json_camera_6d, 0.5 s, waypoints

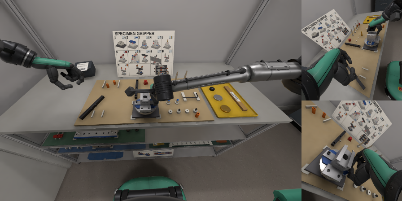R 20 2 503, 3 61 79, -6 -79 61, 0, tips 18 36 106, 19 56 108, 6 45 63, -10 43 56, -22 42 51. L -307 -56 414, 25 80 55, -67 55 -50, 6, tips 18 -32 106, 18 -62 108, 6 -44 74, -10 -40 66, -22 -39 59. Base. Head -3 40. Camera 456, 1 -67 -74
{"right": {"position": [0.020, 0.002, 0.503], "rotation": [-0.998, 0.060, -0.014, -0.056, -0.791, 0.609], "gripper": 0.000, "thumb": [0.018, 0.036, 0.106], "index": [0.019, 0.056, 0.108], "middle": [0.006, 0.045, 0.063], "ring": [-0.010, 0.043, 0.056], "little": [-0.022, 0.042, 0.051]}, "left": {"position": [-0.307, -0.056, 0.414], "rotation": [0.698, 0.246, -0.672, -0.671, 0.552, -0.495], "gripper": 0.006, "thumb": [0.018, -0.032, 0.106], "index": [0.018, -0.062, 0.108], "middle": [0.006, -0.044, 0.074], "ring": [-0.010, -0.040, 0.066], "little": [-0.022, -0.039, 0.059]}, "base": [0.000, 0.000, 0.000], "head": [-0.052, 0.696]}

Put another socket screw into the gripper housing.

{"right": {"position": [0.020, 0.006, 0.508], "rotation": [-0.998, 0.060, -0.014, -0.056, -0.791, 0.609], "gripper": 0.000, "thumb": [0.019, 0.040, 0.104], "index": [0.019, 0.051, 0.105], "middle": [0.006, 0.045, 0.063], "ring": [-0.010, 0.043, 0.056], "little": [-0.021, 0.041, 0.051]}, "left": {"position": [-0.307, -0.056, 0.414], "rotation": [0.698, 0.246, -0.672, -0.671, 0.552, -0.495], "gripper": 0.006, "thumb": [0.018, -0.032, 0.106], "index": [0.018, -0.062, 0.108], "middle": [0.006, -0.044, 0.074], "ring": [-0.010, -0.041, 0.066], "little": [-0.021, -0.039, 0.059]}, "base": [0.000, 0.000, 0.000], "head": [-0.052, 0.695]}
